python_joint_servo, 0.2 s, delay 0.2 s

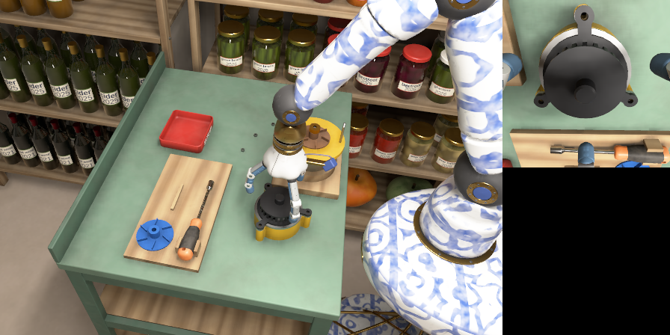R joints 21 21 15 127 -10 33 -58, 414 -49 106, 1 0 -100, 51 86 0, 120, tips 0 -68 147, 59 34 146, -59 34 147. Torso joints 587. Base. Camera 386 595 879, 10 -67 -73, -98 -18 3
arm.servo_j([0.367, 0.366, 0.261, 2.217, -0.174, 0.571, -1.017])
arm.gripper.move(0.120)
arm.move_thumb(0.000, -0.068, 0.147)
arm.move_index(0.059, 0.034, 0.146)
arm.move_middle(-0.059, 0.034, 0.147)
torso.move(0.587)
base.move(0.000, 0.000, 0.000)

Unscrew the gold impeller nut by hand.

arm.servo_j([0.373, 0.355, 0.267, 2.212, -0.166, 0.589, -1.024])
arm.gripper.move(0.121)
arm.move_thumb(0.000, -0.069, 0.147)
